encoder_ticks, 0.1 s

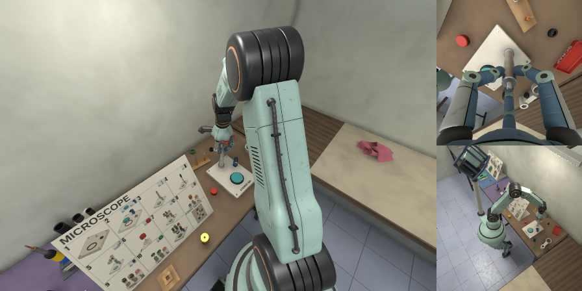R joints 30 25 106 6 43 40, 408 -243 958, 1 0 -100, 26 -96 0, 19, tips 0 -18 146, 16 7 146, -15 9 147. Torso joints 290. Base. Camera 29 154 1543, 50 -49 -72, -70 -71 0
2395,2337,3251,2112,2532,2507,19,0,-18,146,16,7,146,-15,9,147,290,0,0,2048

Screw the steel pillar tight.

2397,2336,3250,2109,2533,2797,4,0,-4,140,-3,2,136,-1,-2,138,290,0,0,2048
